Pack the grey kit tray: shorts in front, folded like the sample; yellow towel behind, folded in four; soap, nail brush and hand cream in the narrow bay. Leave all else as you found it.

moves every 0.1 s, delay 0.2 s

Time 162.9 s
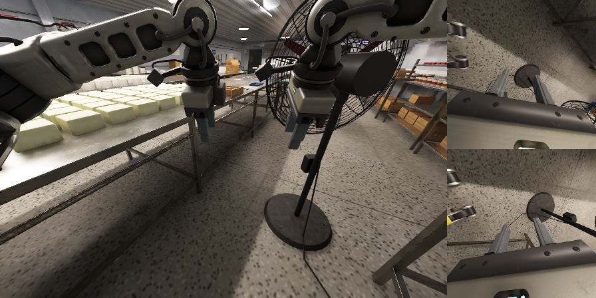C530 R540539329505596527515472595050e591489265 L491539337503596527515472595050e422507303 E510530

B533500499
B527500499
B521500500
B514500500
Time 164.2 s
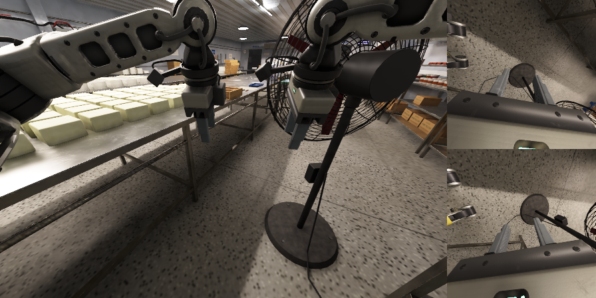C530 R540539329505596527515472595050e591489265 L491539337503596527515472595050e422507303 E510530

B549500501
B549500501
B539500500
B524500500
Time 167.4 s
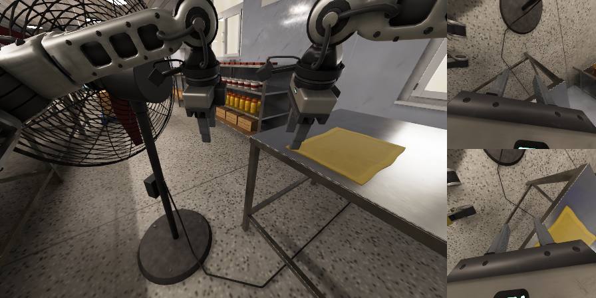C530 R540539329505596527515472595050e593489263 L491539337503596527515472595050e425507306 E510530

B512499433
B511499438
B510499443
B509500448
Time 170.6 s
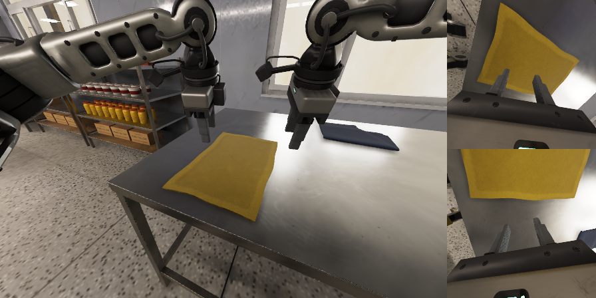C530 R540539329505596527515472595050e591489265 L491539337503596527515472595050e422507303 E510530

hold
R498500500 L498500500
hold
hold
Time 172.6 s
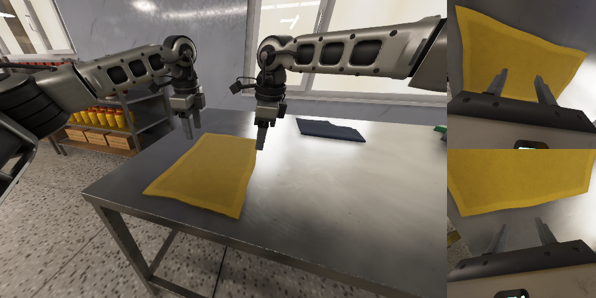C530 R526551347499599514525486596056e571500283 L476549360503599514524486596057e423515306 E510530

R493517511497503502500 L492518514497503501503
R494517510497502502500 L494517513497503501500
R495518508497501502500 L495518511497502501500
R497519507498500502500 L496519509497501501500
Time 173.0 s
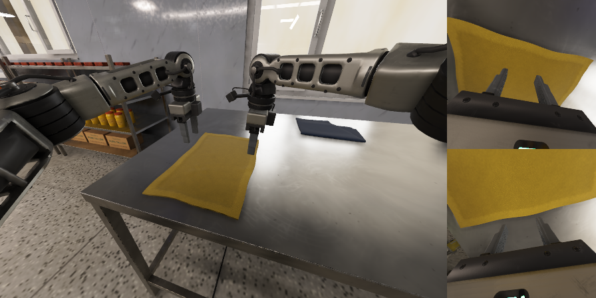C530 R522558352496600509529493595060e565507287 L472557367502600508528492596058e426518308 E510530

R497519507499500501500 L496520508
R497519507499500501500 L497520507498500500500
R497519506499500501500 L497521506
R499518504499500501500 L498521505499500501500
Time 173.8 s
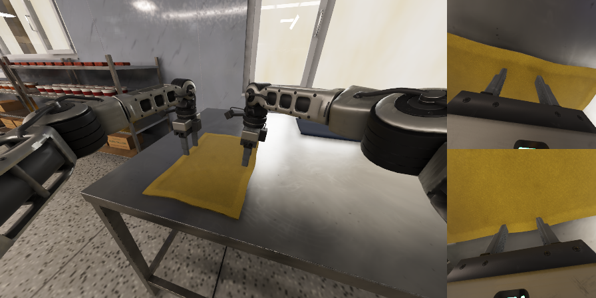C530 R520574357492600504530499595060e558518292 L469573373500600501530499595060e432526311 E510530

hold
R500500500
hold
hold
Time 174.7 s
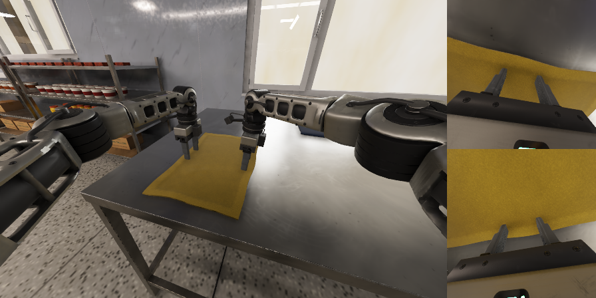C530 R520578358492600503530499595060e558521292 L469578374500600500530499595060e433528311 E510530

R500502500 L500504500
R500502500 L499504500
R500502500
R500502500 L500502500
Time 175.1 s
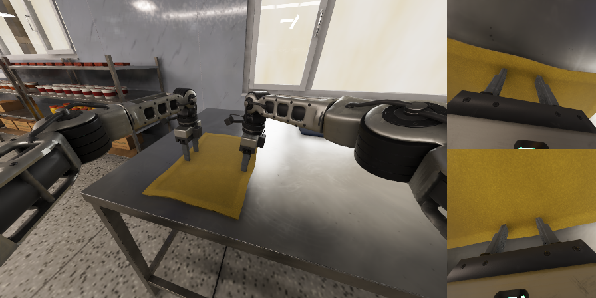C530 R520579358492600503530499595060e558521292 L469580374500600500530500595060e433529311 E510530

R499503500
R499503500 L500502501
R499503500 L500503501
L500503500
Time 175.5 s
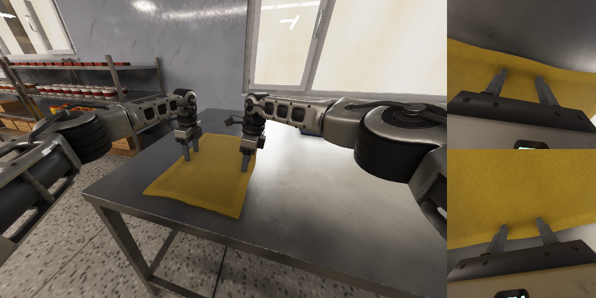C530 R520580358492600503530499595060e558522292 L469580374500600500530499595060e433529311 E510530

L500503500
R499503500
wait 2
R499503501499500500494 L500503500499500500493
hold
R500503500
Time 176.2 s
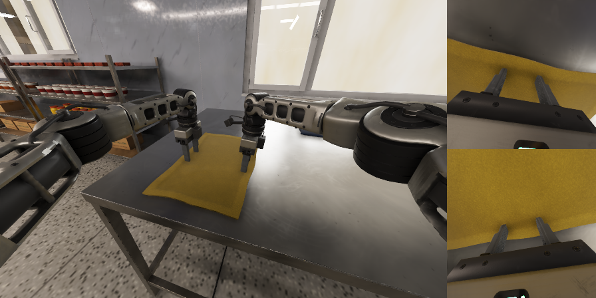C530 R520580358492600503530499595060e558522292 L469580374500600501530499595060e433529311 E510530

R500504500
R500504500500500500494 L500504500500500501494
hold
L500503501
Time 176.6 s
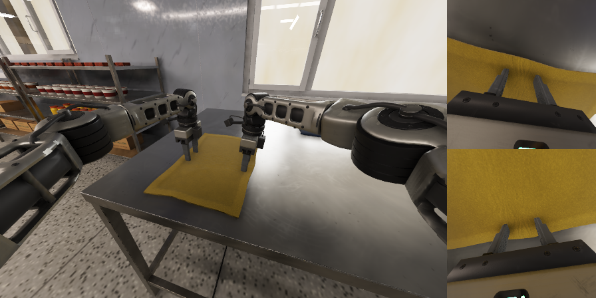C530 R520580358492600503530500595048e557522293 L469580374500600500530500595047e433529312 E510530

hold
R500504500500500500493 L500503500500500500494
hold
hold
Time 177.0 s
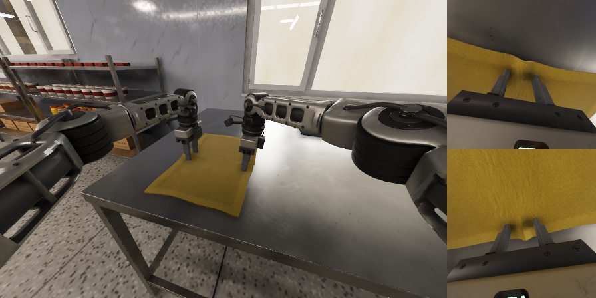C530 R520580358492600503530500595048e557522293 L469580374500600500530500595047e433529312 E510530

hold
R500504500499499500494 L500503500499500500494
hold
R500504501500500500500
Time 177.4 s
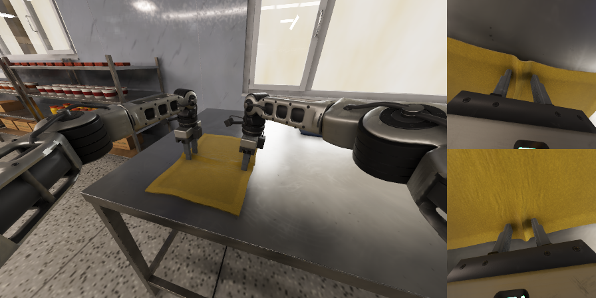C530 R520580358492600503530499595041e558522293 L469580374500600500530500595041e433529312 E510530

L500503501500500500500
R500504500500500500494 L500503501500500500494
hold
hold
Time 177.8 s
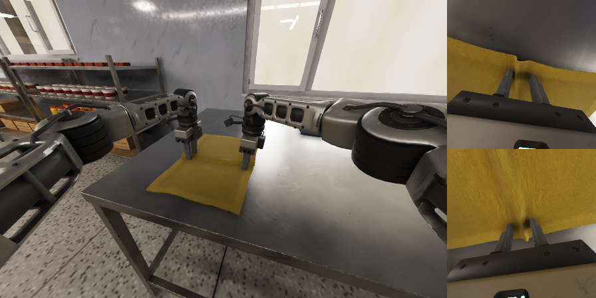C530 R520580358492600503530500595029e557522293 L469580374500600500530500595029e433529312 E510530

hold
R500504500499500500494 L500503500500500500494
hold
hold
R500504501500500500500
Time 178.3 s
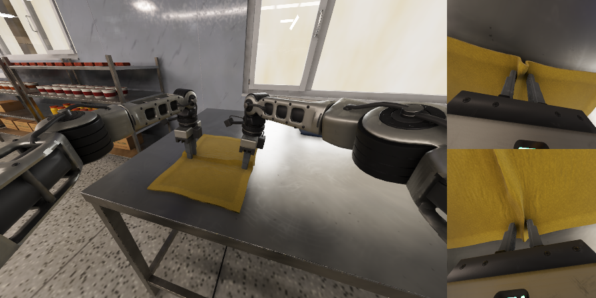C530 R520580358492600503530500595024e557522293 L469580374500600500530500595024e433529312 E510530

R500504501500500500494 L500504500500500500494
hold
R500505500
hold
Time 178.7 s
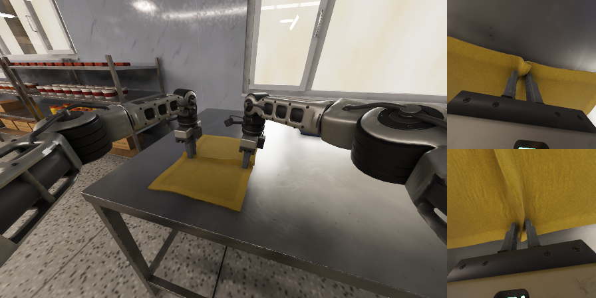C530 R520580358492600503530500595018e557522293 L469580374500600501530499595018e433529312 E510530

R500505500500500500493 L500504501499500500493
hold
hold
R500504500
R500504500499500500493 L500505500500500501493
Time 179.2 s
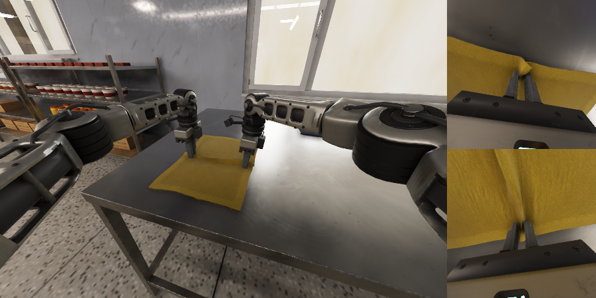C530 R519580358492600503530499595013e557522293 L469580374500600500530500595014e433530312 E510530

R500505500499500500493 L500504500500500501493
hold
hold
R501504500
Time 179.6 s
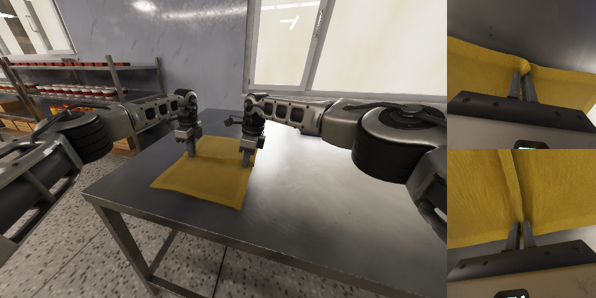C530 R519580358492600503530500596009e557522293 L469580374500600500530500595006e433529312 E510530

hold
hold
hold
hold
hold
R500505500
hold
L499504501
R501504500
hold
hold
R500505500
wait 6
R501504500
hold
R500505500
hold
hold
hold
L499505500
hold
L499504500
hold
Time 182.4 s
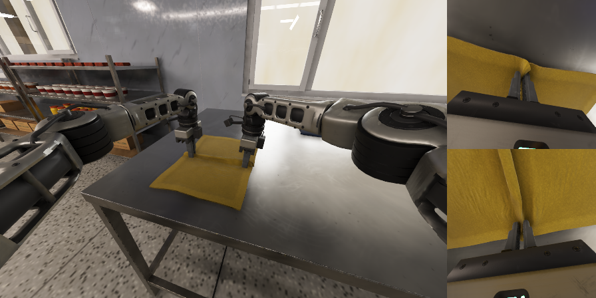C530 R519580358492600503530500596009e557522293 L469580374500600500530500595006e433529312 E510530

hold
R501504500
hold
hold
hold
R500505500
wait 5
R501504500
hold
hold
R500505500
hold
hold
hold
hold
R501504500
hold
hold
R500505500
hold
hold
R501501500 L499500501
R501498500 L499497501499500500500
R501494500 L499493501
R502490500 L499490500
R502488500500501500500 L499488500
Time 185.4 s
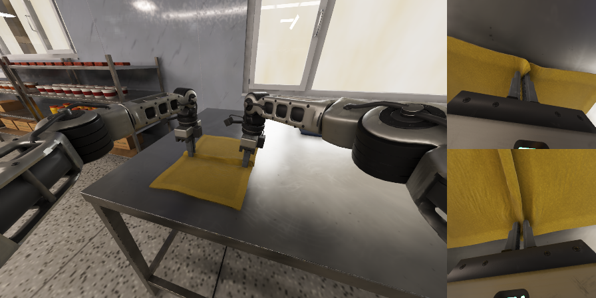C530 R519579358492600503530500596008e557522292 L469579374500600500530500595006e433529311 E510530

R501488501 L499488501
R501487501 L499487501501500500500
R500487500502500499500 L499487501502500499500
R500486500503500499500 L499486500502500499500
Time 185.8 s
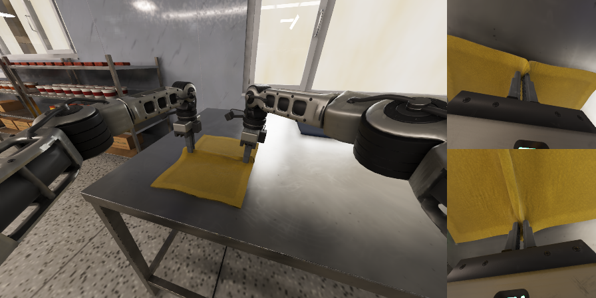C530 R520573358491600503530500595008e556519292 L468573374500600500530500595006e434526311 E510530

R501485500503500498500 L500485500503500500500
R501484500 L500484501503500500500
R501484500502500499500 L499484501503500499500
R500484500503501499500 L499483500503500499500
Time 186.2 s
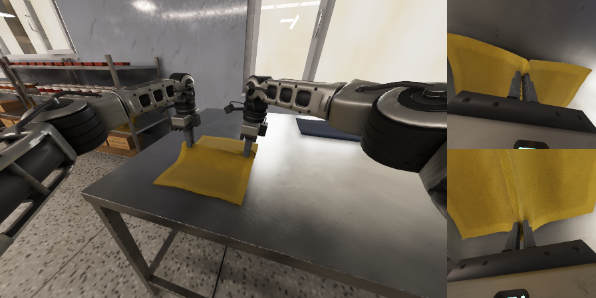C530 R520568358493600506530496595008e558516291 L469568374501600503530496595006e433524311 E510530

R501483499503501499500 L499483499503500499500
R500483499503500499500 L499483500503500499500
R500482500503500499500 L499482500503500499500
R501482500503500498500 L499482500503500500500
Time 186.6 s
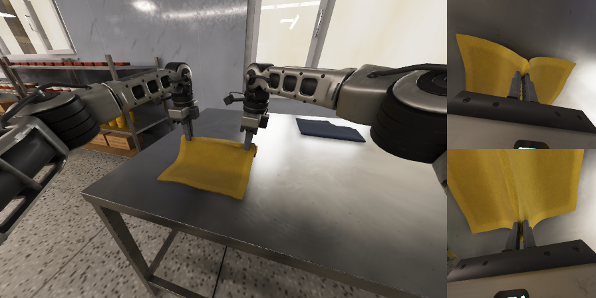C530 R520560358494599511531491595008e559511289 L468560374503600508530491595006e430520309 E510530

R501482499503501498500 L500482500503500500500
R500482499503501499500 L500482500503500499500
R501482500503500499500 L500482500504500499500
R501482501504500498500 L499482501504500499500
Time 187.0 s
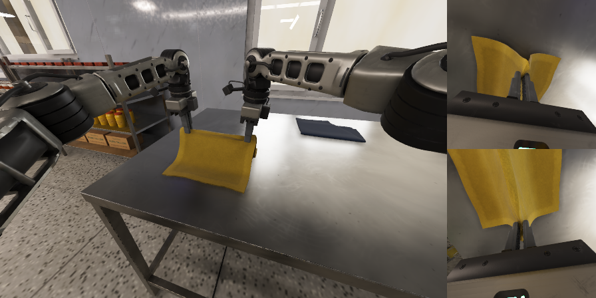C530 R520553358496599515531487594008e559508288 L468553374504599512530488595006e430518309 E510530

R501482501504500498500 L500482501504500499500
R501482501505500498500 L500482501505500499500
R501482501506501498500 L500482502506500498500
R501483501506501498500 L501483502506500498500
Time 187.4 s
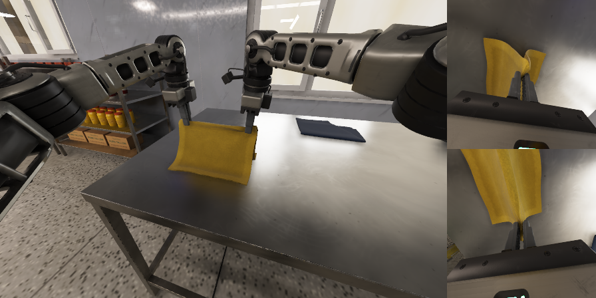C530 R520544358498598522531480593008e559503286 L469544374506598518530481593006e428514307 E510530

R502483501505501498500 L501483502506499498500
R503484501505501498500 L501483502506499499500
R502483501506500498500 L501484502506500499500
R502484501506500498500 L501484501506500498500
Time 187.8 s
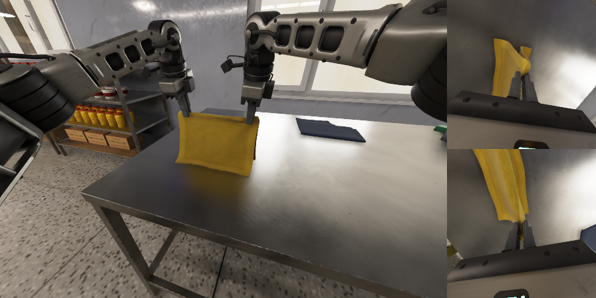C530 R520538359500596529532473591008e559499284 L469538375509596526528473592006e426512306 E510530

R502484501505501498500 L501484501506500498500
R502486501505501498500 L501485501506500499500
R503486501505501498500 L502486501505500499500
R503486501505500498500 L502486501505500498500
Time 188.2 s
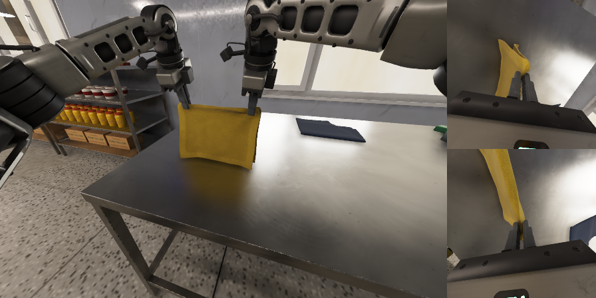C530 R521531359503593536531464588006e560496282 L470531375511593534528464589006e424510305 E510530

R502487500505500498500 L502487501505500498500
R502488500504500499500 L501488501504500499500
R502488501504501499500 L501488501504500499500
R502489501504501499500 L502489501504500499500
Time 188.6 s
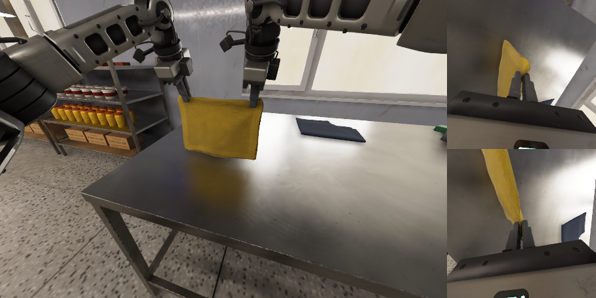C530 R522525359506590544531457585006e561492279 L471525376513590541527457586006e423507303 E510530

R502490500504500498500e499492494 L501490501504500499500
R502491500503500498500 L501491500504500499500
R501492500503500499500 L501492500
hold
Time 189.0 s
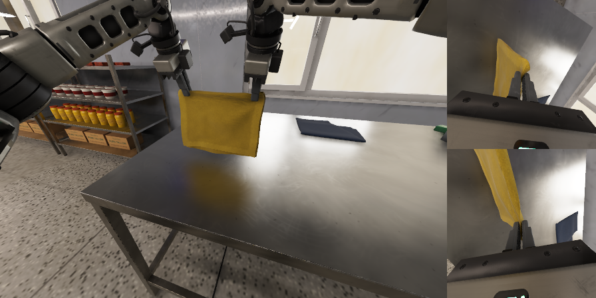C530 R523520360507587548530452582006e561489277 L471520376515588546526452584006e422506302 E510530

R501499500500501500490 L500499501501500500500
hold
R500500500 L499500500
hold
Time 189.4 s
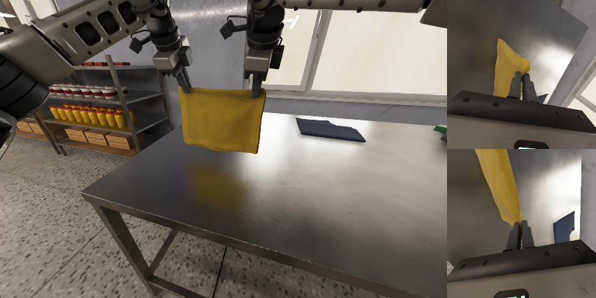C530 R523519360508587549531451582005e561489277 L471519376515587547526450583006e422506302 E510530

hold
hold
hold
hold
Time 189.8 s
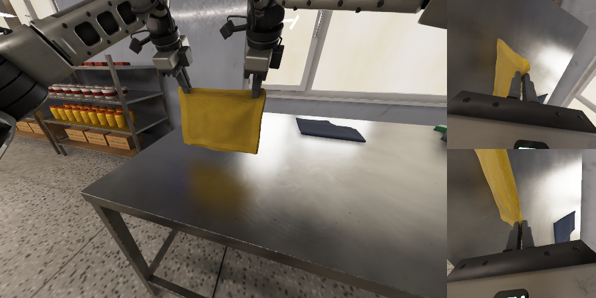C530 R523519360508587549531451582005e561489277 L471519376515587547526450583006e422506302 E510530

hold
hold
hold
hold
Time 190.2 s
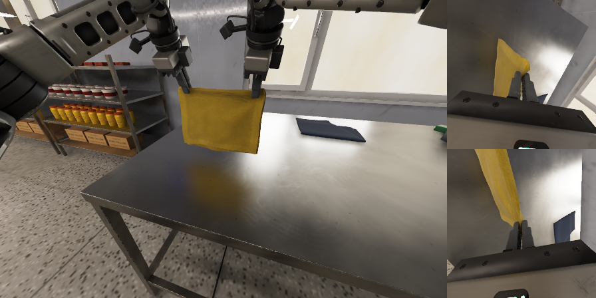C530 R523519360508587549531451582005e561489277 L471519376515587547526450583006e422506302 E510530

hold
hold
hold
hold
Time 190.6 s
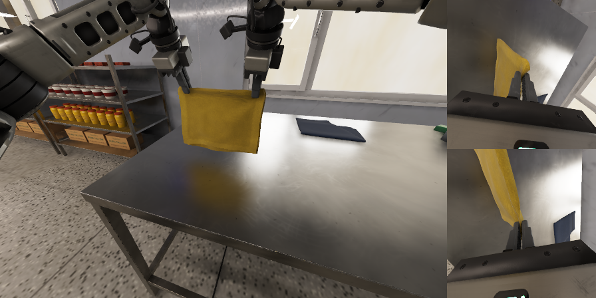C530 R523519360508587549531451582005e561489277 L471519376515587547526450583006e422506302 E510530

hold
R507499501501500499500 L506500501501500500500
R513499502502500499500 L512500501502500500500
R518499502503500499500 L517500501502500500500
R519500501503500499500 L518499501502500499500
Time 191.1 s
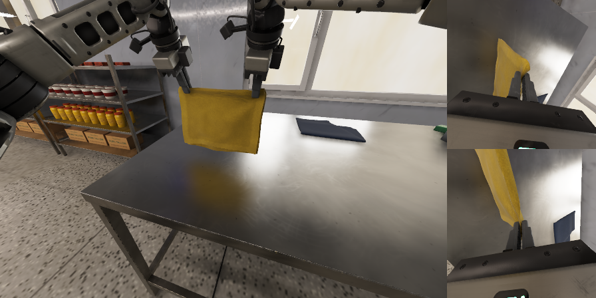C530 R524519360508586550530450581005e563489276 L473519376515586548526450582006e423506303 E510530

R520499502503500499500 L518499501503499499500
R520499502502500498500 L519500501503499499500
R521499502502500498500 L521500502503500500500
R522500502503500498500 L522500502503500500500
